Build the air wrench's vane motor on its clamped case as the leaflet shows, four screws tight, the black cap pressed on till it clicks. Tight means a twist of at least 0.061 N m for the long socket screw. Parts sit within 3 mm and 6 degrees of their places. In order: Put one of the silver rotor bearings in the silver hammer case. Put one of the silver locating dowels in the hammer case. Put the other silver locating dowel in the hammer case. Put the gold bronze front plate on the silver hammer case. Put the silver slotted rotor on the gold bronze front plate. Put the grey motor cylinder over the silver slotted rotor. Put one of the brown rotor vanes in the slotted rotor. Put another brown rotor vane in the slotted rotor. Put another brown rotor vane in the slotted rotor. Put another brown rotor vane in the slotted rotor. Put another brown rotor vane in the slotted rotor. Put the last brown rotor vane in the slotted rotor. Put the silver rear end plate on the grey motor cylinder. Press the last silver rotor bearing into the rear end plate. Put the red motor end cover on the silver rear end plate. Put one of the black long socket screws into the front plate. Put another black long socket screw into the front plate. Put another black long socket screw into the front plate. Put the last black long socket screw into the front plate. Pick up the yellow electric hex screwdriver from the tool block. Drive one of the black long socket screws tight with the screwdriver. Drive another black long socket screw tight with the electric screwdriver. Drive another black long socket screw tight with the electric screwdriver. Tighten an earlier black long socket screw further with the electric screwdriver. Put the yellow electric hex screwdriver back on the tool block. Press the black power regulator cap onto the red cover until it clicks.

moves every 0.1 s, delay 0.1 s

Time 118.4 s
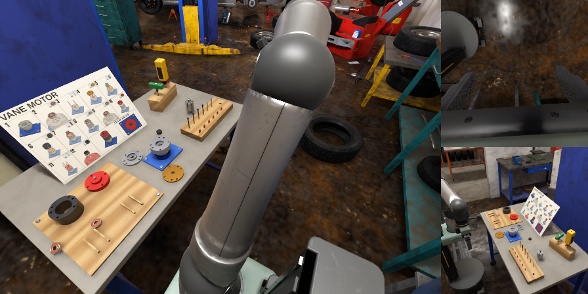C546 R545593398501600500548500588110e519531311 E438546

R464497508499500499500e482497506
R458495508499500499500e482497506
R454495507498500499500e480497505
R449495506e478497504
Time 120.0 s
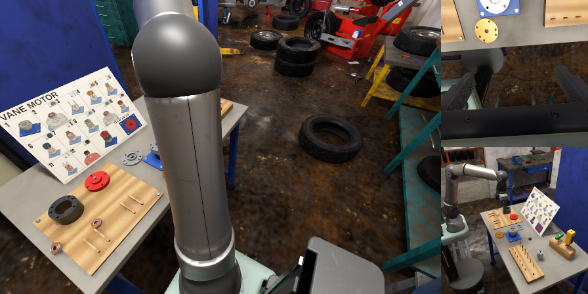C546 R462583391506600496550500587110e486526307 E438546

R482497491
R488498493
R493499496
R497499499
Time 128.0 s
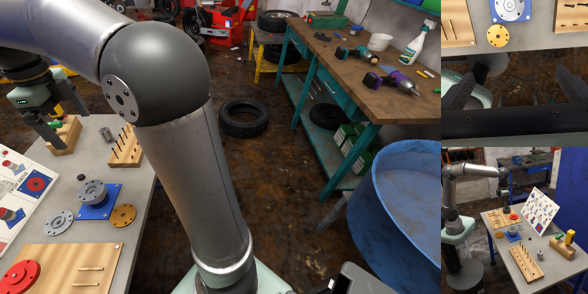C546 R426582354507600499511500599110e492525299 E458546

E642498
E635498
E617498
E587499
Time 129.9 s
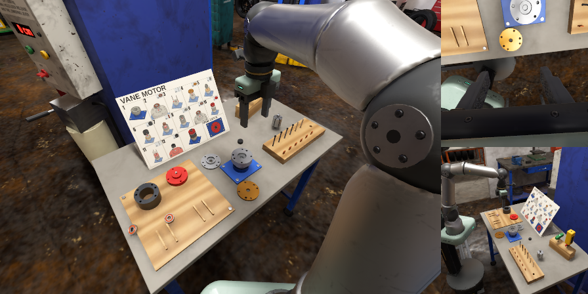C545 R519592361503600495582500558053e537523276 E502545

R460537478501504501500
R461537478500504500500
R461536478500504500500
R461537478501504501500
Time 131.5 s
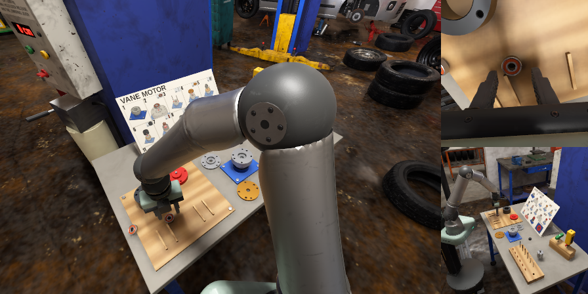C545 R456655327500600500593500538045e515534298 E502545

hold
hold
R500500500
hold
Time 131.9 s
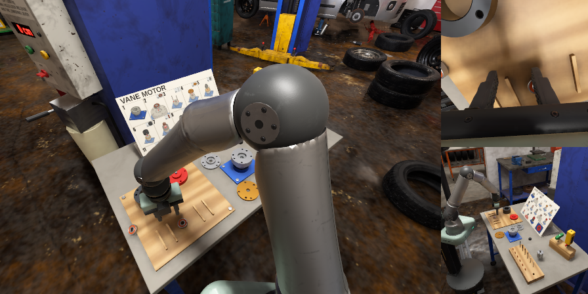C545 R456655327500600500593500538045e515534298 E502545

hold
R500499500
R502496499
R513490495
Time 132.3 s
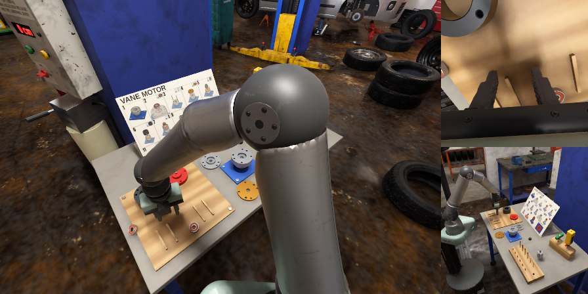C545 R457655327500600500593500538045e515533297 E502545

R525488491
R525499490
R518512493
R510511497
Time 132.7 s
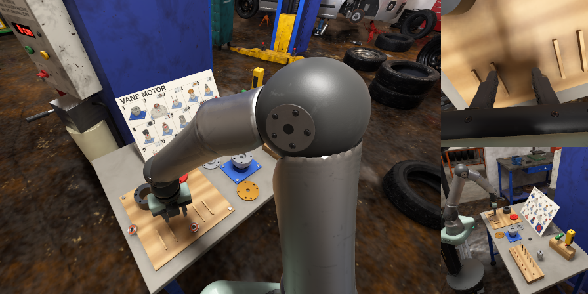C545 R466653323500600500593500538045e520530292 E502545

hold
hold
hold
R500499500
R502497499500502500500
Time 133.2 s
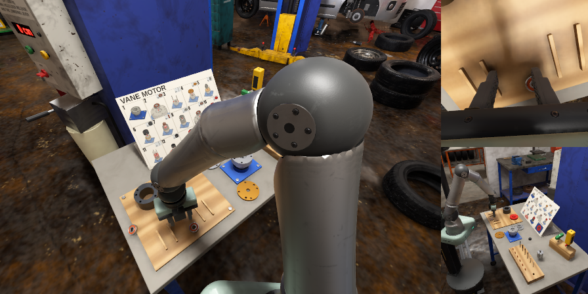C545 R467655323500600500593500538045e520530292 E502545

R512491495500511500500
R523488491500519500500
R523499492500520500500
R517512495500517500500
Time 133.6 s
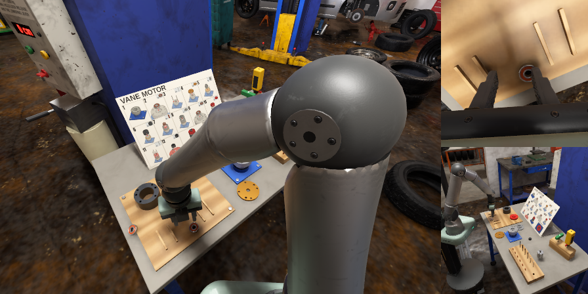C545 R474652320499600500598500519045e524526285 E502545

R508511497499509499500
hold
R500500501500501500500
R500500501
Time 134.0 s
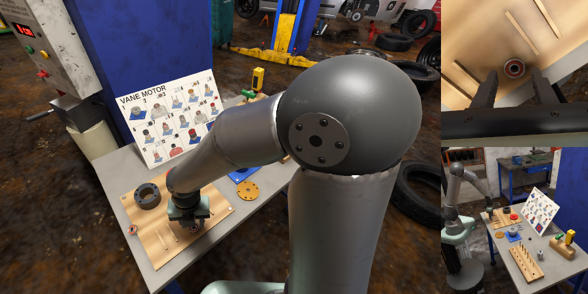C545 R477655319500600500600500507045e524527285 E502545

hold
R500501500
R500507500
R500513500
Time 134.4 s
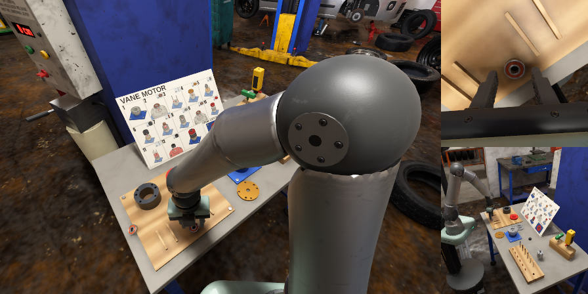C545 R477657319500600500600500506045e523527286 E502545

R500513500
R501509500
hold
R500501500
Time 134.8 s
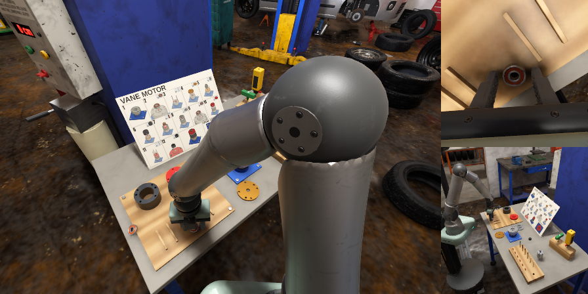C545 R477661319500600500600500507045e521529290 E502545

R500500499500500500460
R500500500500500500460
R500500500500500500468
hold
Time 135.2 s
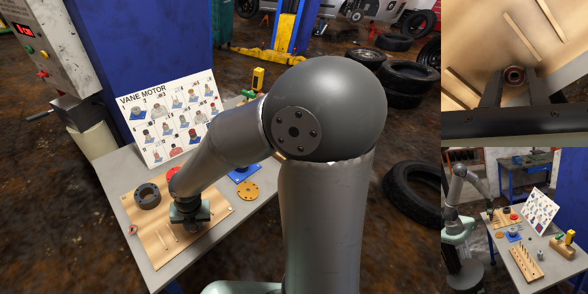C545 R477661319500600500600500507031e521529290 E502545

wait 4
R500495500
R501489502
R509482513
R517478526
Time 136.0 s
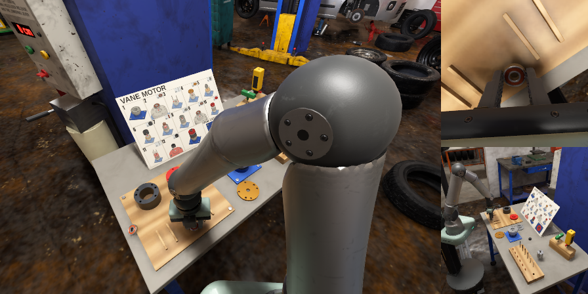C545 R478658320500600500600500507031e522528288 E502545

R524480537
R528485544
R530488547e515503513
R530487547e515504515
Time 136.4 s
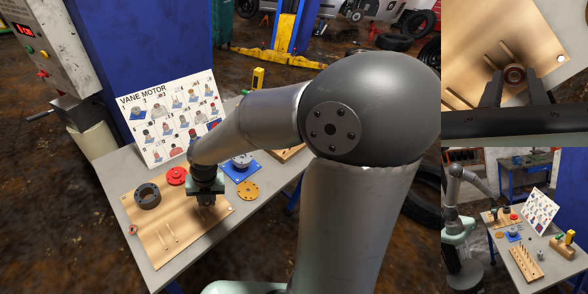C545 R489649337500600499600500507031e529527287 E502545

R530487546
R530487546
R531487546
R531487547
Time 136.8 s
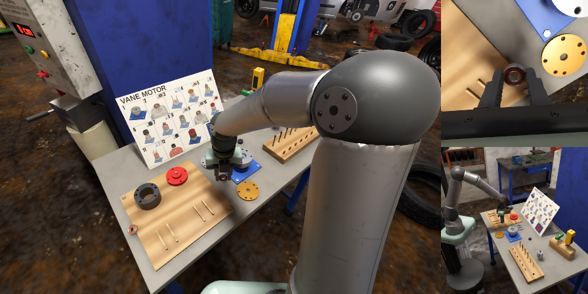C545 R505643360500600499600500507031e536530296 E502545

R530488547
R529489545
R525497537
R518505528
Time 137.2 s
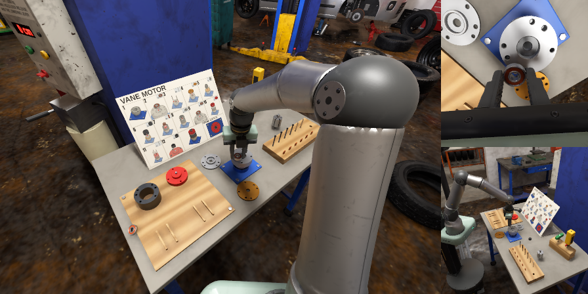C545 R517639379500600499600500507031e541535305 E502545

R510509515
R503508504
R499505500
R499502500
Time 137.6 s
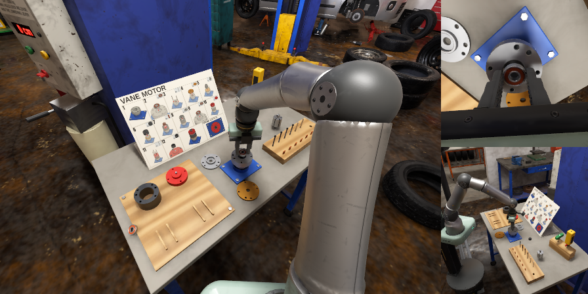C545 R520642383500600500600500507031e542537309 E502545

hold
hold
R500502499
R500505499
R500508499
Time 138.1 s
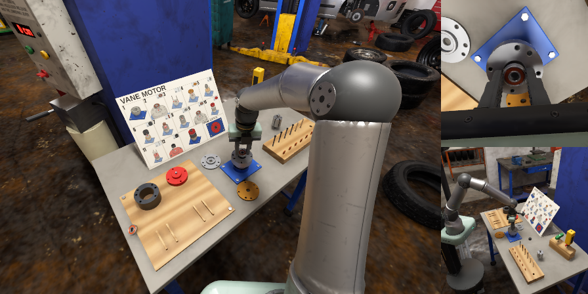C545 R520643383500600500600500507031e542538309 E502545

R500508500500499500500
R500505500
hold
hold
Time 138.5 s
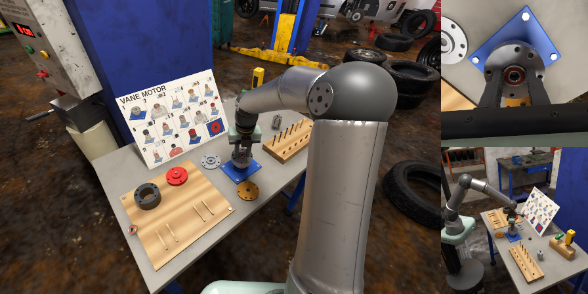C545 R520645383500600500600500507031e542538310 E502545

R500501500500500500510
R500501500500500500508
hold
hold
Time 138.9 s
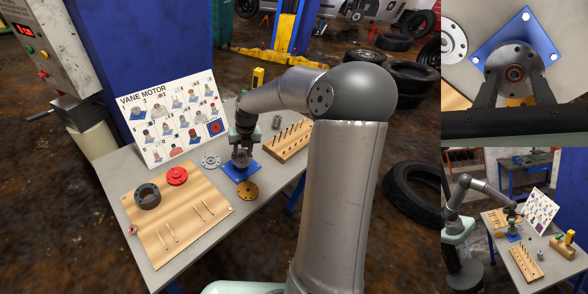C545 R520645383500600500600500507041e542538310 E502545

hold
hold
R500497500
R503492502500501500500
R515486511501504500500
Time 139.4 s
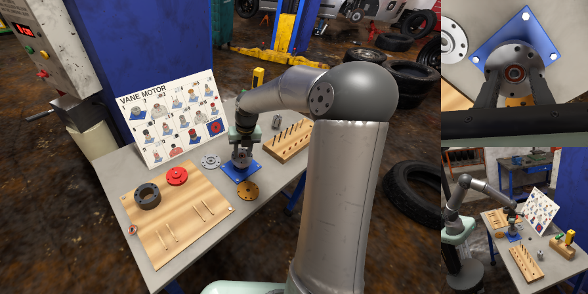C545 R520644383500600500600500507039e542538310 E502545

R529484522502506500482
R540489531503508500500
R548495536504509499500
R551497537504508499500
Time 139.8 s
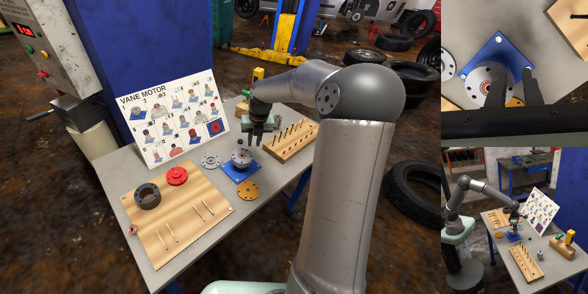C545 R537639396501600504600499495021e547541313 E502545

R551497537504508499500e521518518
R550497537504508499500
R550498537504508500500
R550497537504508500500
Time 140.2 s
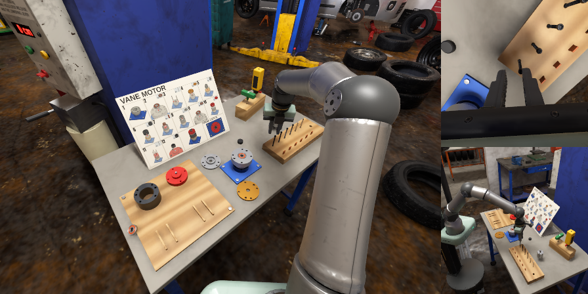C545 R560637412502600509599499483021e556550321 E502545

R551497538504509499500
R551497538504509499500
R548499535504508499500
R535508526503506499500
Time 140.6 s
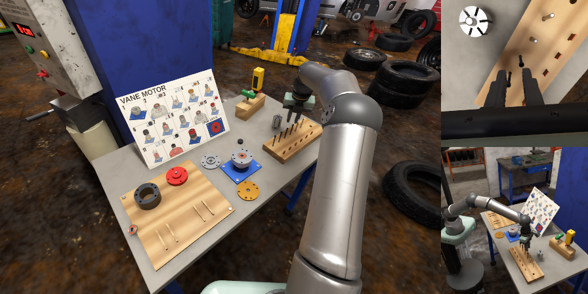C545 R582636429505599514595500470021e563565332 E502545

R520515516503505499500
R509510508
hold
hold
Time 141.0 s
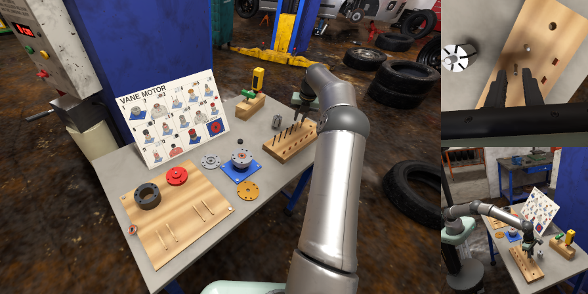C545 R588640433506598516594500466021e565572336 E502545

hold
R500509499
R500518498
R501518498
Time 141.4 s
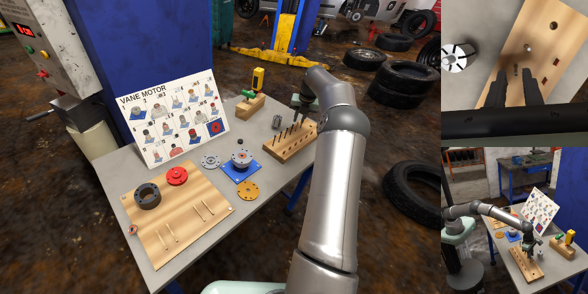C545 R588643433506598516594500466021e565572335 E502545

R500513499
R500507500
hold
hold
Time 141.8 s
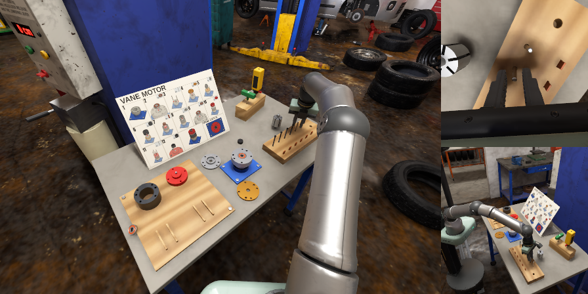C545 R588648432506598516594500466021e566573336 E502545

R500500500500500500479
R500500500
hold
hold
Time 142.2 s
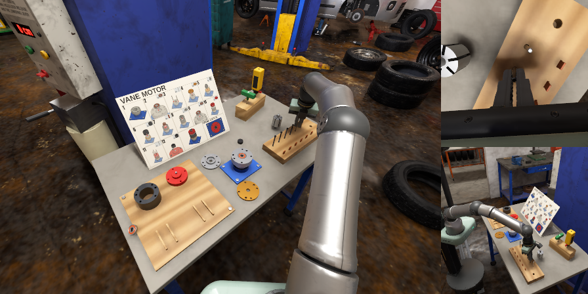C545 R588648432506598516594500466005e566573336 E502545

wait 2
R500493500
R500485500
R500479500
R499475500
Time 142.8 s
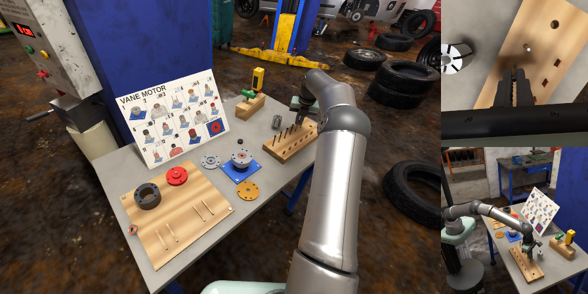C545 R588642432506598516594500466005e565571335 E502545

R496463498500496500500
R491452494500492500500
R480452486500490500500
R467460478499488500500
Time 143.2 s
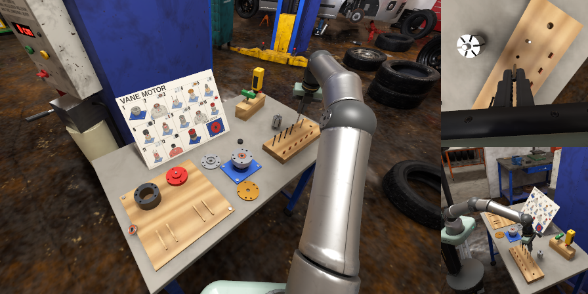C545 R583623429504598517597500476005e563563330 E502545

R456475471499488500500
R451490467500489500500
R449501465500490500500e487465466
R448505464499491501500
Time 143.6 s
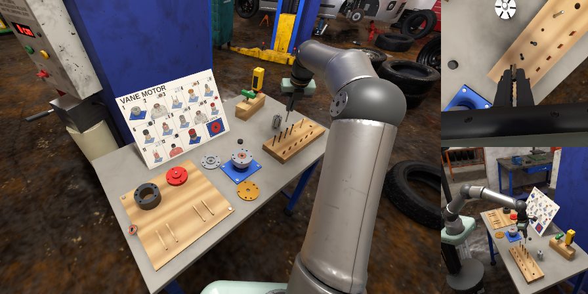C545 R562617415502598518600499493005e556545316 E502545

R448507465499491501500
R448507465500491500500
R449507465500491500500
R451508466499491501500
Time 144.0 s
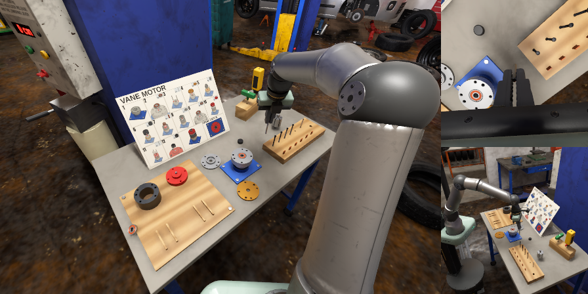C545 R542620401500598518600499505005e551537306 E502545

R458513472499492501500
R469517479500493500500
R484515489500495500500
R495510497
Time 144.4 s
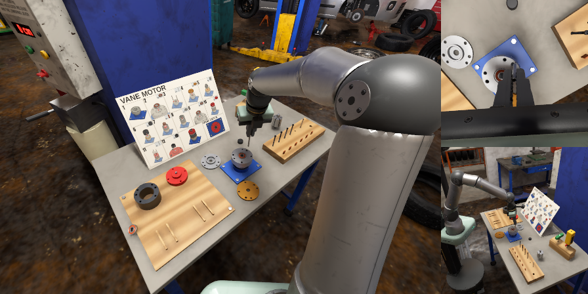C545 R525626390497598518599500517005e545532299 E502545

R499505500
R500502500
hold
hold
R501502500
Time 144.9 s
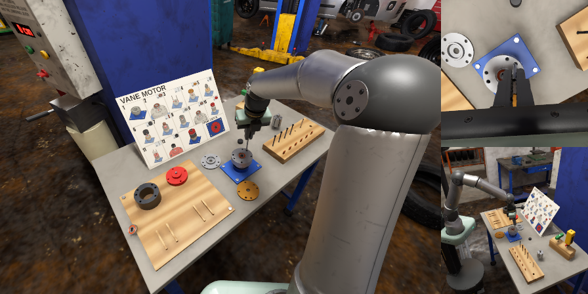C545 R525628390497598517598500517005e545532300 E502545

R501505500
R501507500
R500508500
R500509500
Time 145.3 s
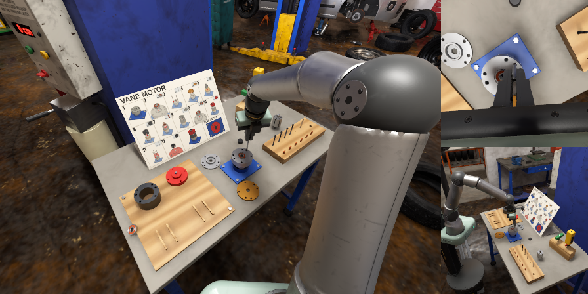C545 R525630390497598517598500517005e545533301 E502545

R500510500
R500509500
R500507500
hold
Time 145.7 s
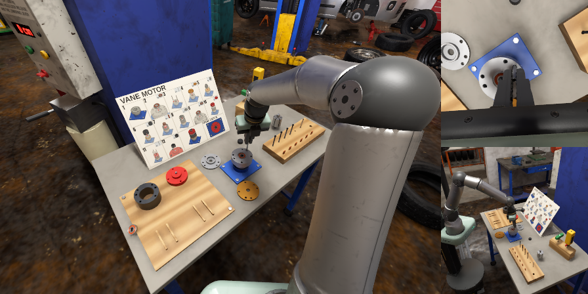C545 R525634390497598517598500517005e545534302 E502545

hold
hold
R500500500500500500510
hold
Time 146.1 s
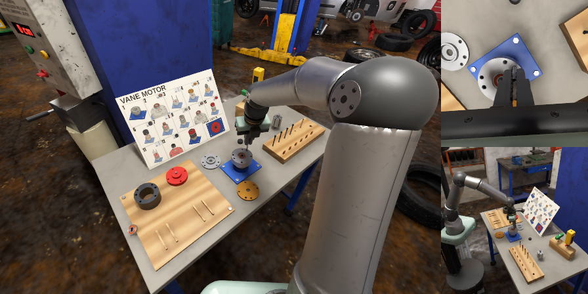C545 R525635390497598517598500517008e545534303 E502545

hold
hold
R500495500
R500486500
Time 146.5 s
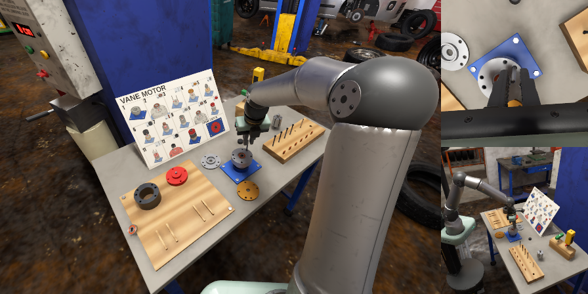C545 R525634390497598517598500517015e545534302 E502545

R506477504500503500500
R517473511501508500500
R529481520501511500506
R539496528501511500500
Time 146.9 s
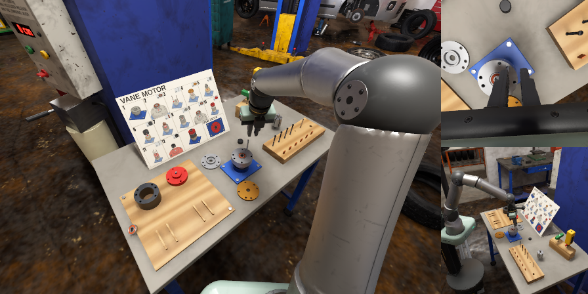C545 R530625394498598519600500509015e545532300 E502545

R545507532501511500500
R546509532502511500500
R546509532502510499500
R547509533502510499500
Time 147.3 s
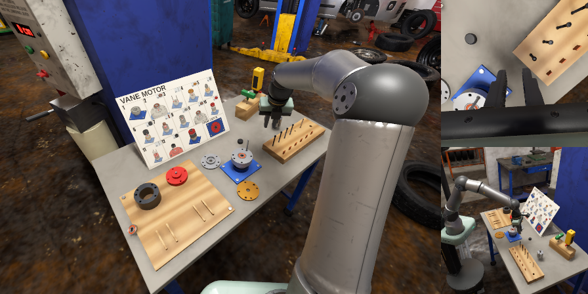C545 R553627409502598520600500491021e552541312 E502545

R547509533502511499500
R546509532502511500500
R545509532502510500500e519530526
R546509532502510499500
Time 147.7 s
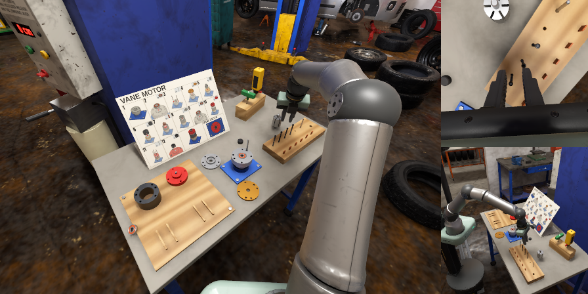C545 R574632423506597522597500475021e560553323 E502545

R546509532502511499500
R545509532502511499500
R538513526502509499500
R523518516502507500500
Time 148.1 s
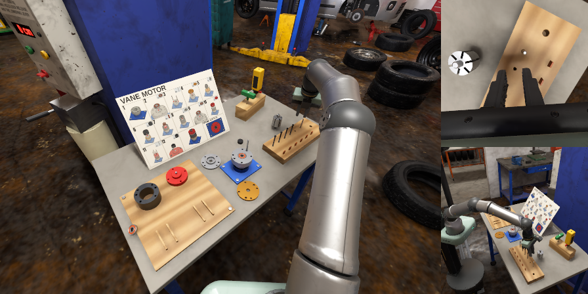C545 R593636436510597522592500460021e565572335 E502545

R510515508
R504507503501502499500
hold
hold
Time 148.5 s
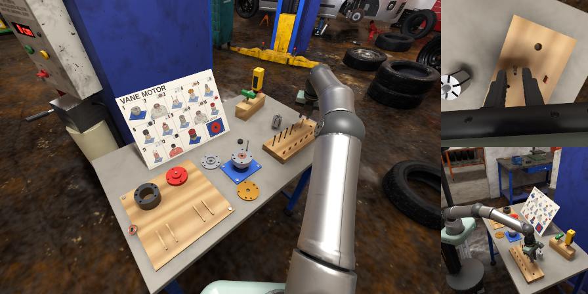C545 R596640438511597523590500456021e566577338 E502545

hold
R500509500
R501517500
R501517501
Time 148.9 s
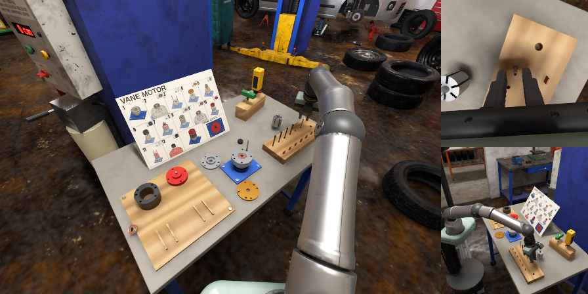C545 R596643438512597523590500456021e566577338 E502545

R500512500
R500507500
hold
hold
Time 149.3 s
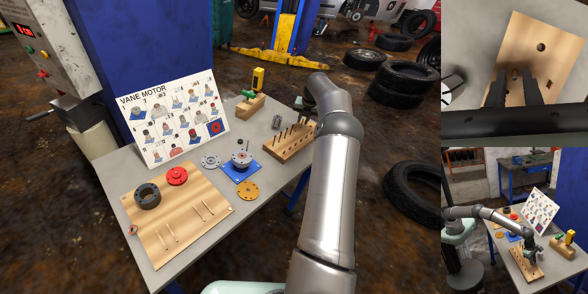C545 R596648439512597523590500456021e567578338 E502545

R500500500500500500479
hold
hold
hold
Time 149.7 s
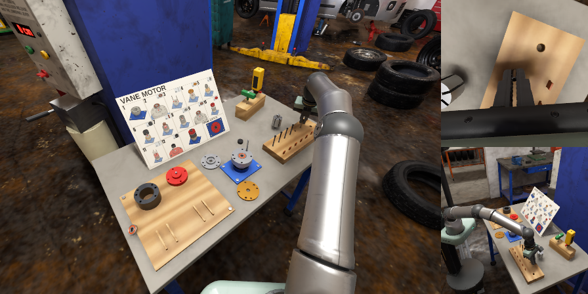C545 R596648439512597523590500456005e567578338 E502545

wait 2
R500493500
R500485500
R500479500
R499476499500499500500
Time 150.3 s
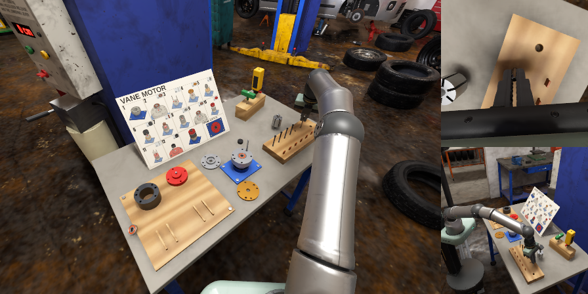C545 R596643439512597523590500456005e567577338 E502545

R495465497500496500500
R490456494500492500500
R479458486500489501500
R468466477499488501500
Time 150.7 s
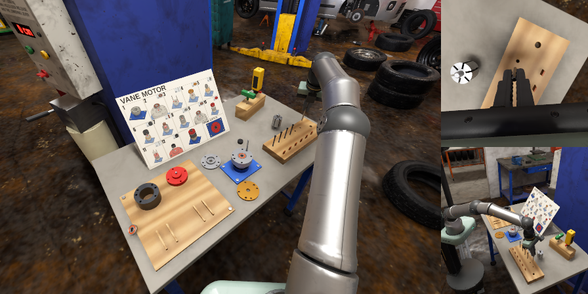C545 R591625435509597525594500466005e565567333 E502545

R459476470499489500500
R454486468500490500500
R453491467500491500500
R453493466499491500500e487468467
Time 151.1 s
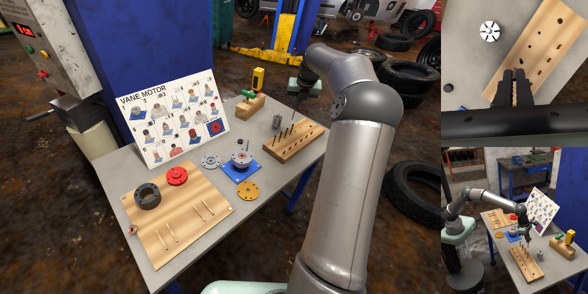C545 R571617422505596526598500481005e558547318 E502545

R453494467499490500500
R454493467499490501500
R453492466499491501500
R453493466500491500500
